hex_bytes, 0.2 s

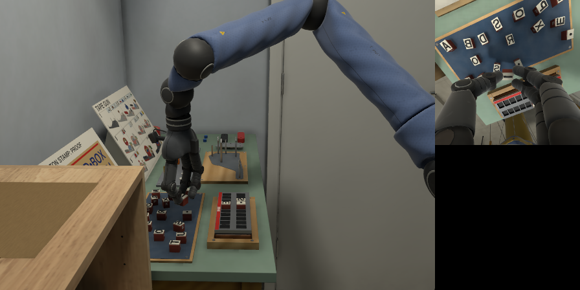R -94 422 967, 0 100 9, 48 -8 88, 17, tips 0 -20 176, 15 19 178, -15 20 178. Base. Camera 523, 0 29 96, 100 1 0

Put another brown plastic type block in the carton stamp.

65E9307F97A87CAB2AFBE800800800800800800800800800800800800
